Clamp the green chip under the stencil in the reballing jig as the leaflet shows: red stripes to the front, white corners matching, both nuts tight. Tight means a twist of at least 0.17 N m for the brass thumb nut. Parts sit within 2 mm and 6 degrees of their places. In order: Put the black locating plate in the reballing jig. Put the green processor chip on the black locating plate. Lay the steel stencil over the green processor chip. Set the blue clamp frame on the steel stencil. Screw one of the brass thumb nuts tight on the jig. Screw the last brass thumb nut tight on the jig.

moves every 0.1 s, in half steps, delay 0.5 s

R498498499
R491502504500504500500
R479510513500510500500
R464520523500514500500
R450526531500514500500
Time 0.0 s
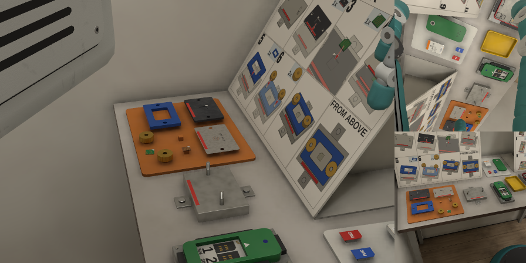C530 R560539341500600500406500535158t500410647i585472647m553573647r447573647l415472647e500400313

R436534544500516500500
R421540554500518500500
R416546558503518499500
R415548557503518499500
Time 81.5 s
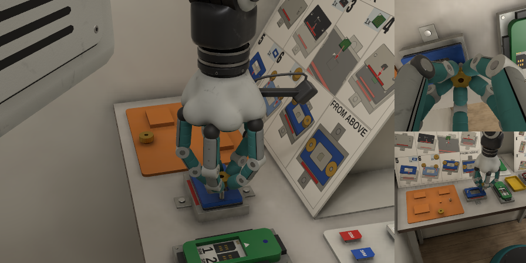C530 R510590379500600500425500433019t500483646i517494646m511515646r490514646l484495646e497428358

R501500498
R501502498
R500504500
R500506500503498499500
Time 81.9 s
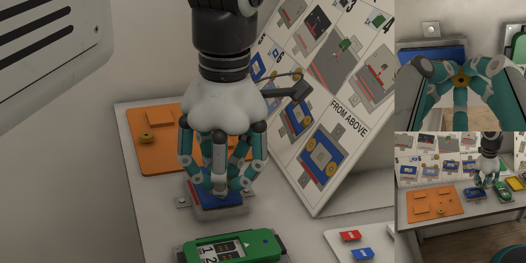C530 R510590379500600500431500427019t500483646i517494646m511515646r490514646l484495646e497429359

R501506498
R499506497
R499506497i485508490m489484489r509484490l516508490
R501506498
hold
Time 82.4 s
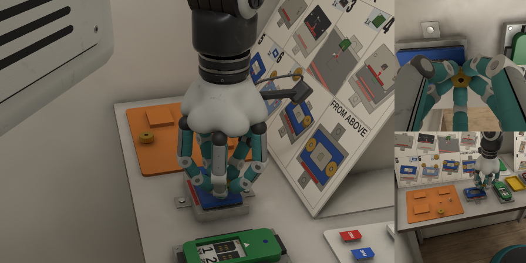C530 R510591379500600499431499427019t500483646i517494646m511515646r490514646l484495646e498429359

hold
hold
R499498497500512500500
R499498497500528500500
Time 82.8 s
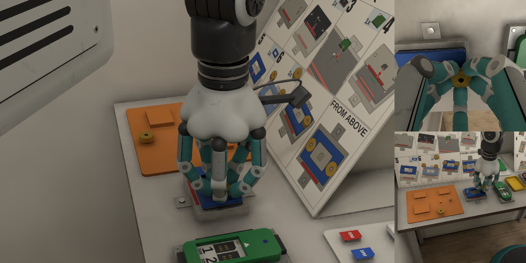C530 R510593379500600501432501427019t500483646i517495646m511515646r490514646l484495646e498431360

R499498497500558500500
R499498497500586500500
R499498497499600502500
R499498497499602502500
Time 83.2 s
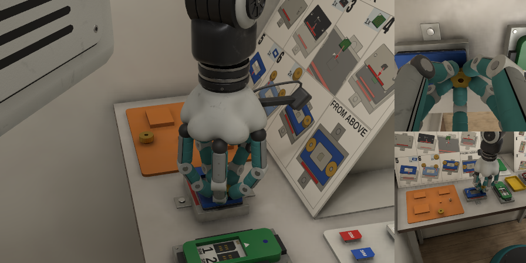C530 R510593379500600501429501429019t500483646i517495646m510515646r489514646l484495646e498431360

R499500497500602500500
R498500499500602500500
R498498499500602500500
R498498499500602500500
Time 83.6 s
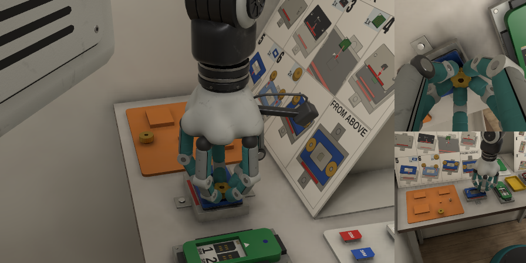C530 R510593379500600500402500479019t500483646i517495646m511515646r490514646l484495646e498431360

R498498499500602500500l517506490
R498498499500602500500
R498500499500602500500
R500500500500602500500
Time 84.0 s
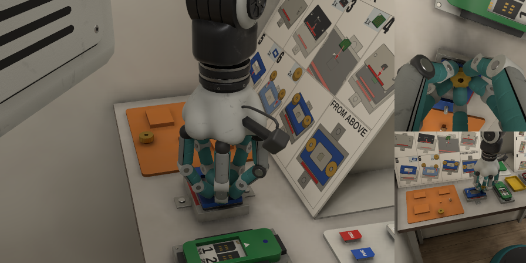C530 R510593379500600500416500554019t500483646i517495646m511515646r490514646l484495646e498431360

R500498500502602501500
R500498500502602501500
R500500500500602500500
R500498500500602500500
